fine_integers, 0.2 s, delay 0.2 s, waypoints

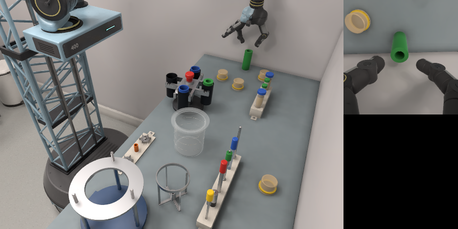R 670 585 166, -1 13 -99, -100 2 1, 52, tips 0 -39 176, 30 125 157, 0 36 178, -30 125 156. Base. Camera 977 -676 746, -39 65 -65, 86 51 0
67000,58523,16629,-21400,21848,1496,5152,0,-3866,17599,3034,12484,15687,0,3616,17839,-3034,12476,15647,0,0,0

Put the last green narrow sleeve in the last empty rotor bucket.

66998,59928,14711,-22511,20614,1667,5164,0,-3877,17591,3034,12492,15715,0,3627,17833,-3034,12484,15638,0,0,-2
